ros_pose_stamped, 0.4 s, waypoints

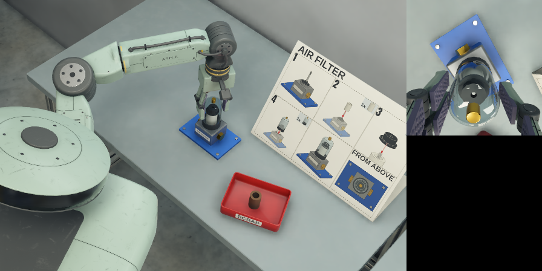R 742 -141 972, 0 0 -100, 56 -83 0, 57. Base. Camera -441 -416 2341, 61 15 -78, 31 -95 6
pose: {position: {x: 0.7418, y: -0.1408, z: 0.9719}, orientation: {x: -0.956, y: -0.294, z: 0.001, w: 0.001}}
gripper: {position: 0.0572}
base: {forward: 0.0000, left: 0.0000, turn_left: 0.000}

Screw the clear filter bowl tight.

pose: {position: {x: 0.7417, y: -0.1406, z: 0.9717}, orientation: {x: -0.956, y: -0.293, z: 0.001, w: 0.001}}
gripper: {position: 0.0394}
base: {forward: -0.0001, left: 0.0000, turn_left: 0.000}
